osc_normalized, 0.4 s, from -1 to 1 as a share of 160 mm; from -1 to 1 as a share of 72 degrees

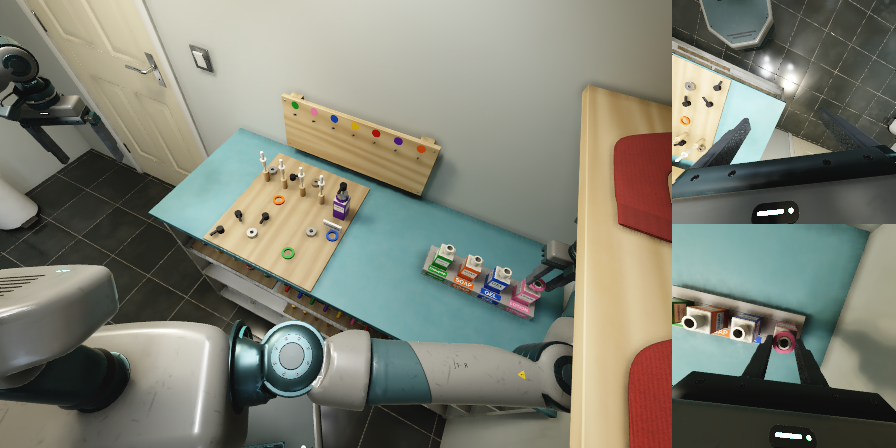R 245 -911 133, 2 -1 -100, -47 -88 0, 41. L 641 288 306, 0 0 -100, 0 100 0, 128. Base. Camera -26 -279 894, 56 -9 -82, -11 -99 4

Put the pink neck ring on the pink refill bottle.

[-0.008, 0.002, -0.053, 0.000, 0.000, 0.000, 0.52, -0.005, 0.001, 0.003, 0.000, 0.000, 0.000, -1.00, 0.000, 0.000, 0.000]
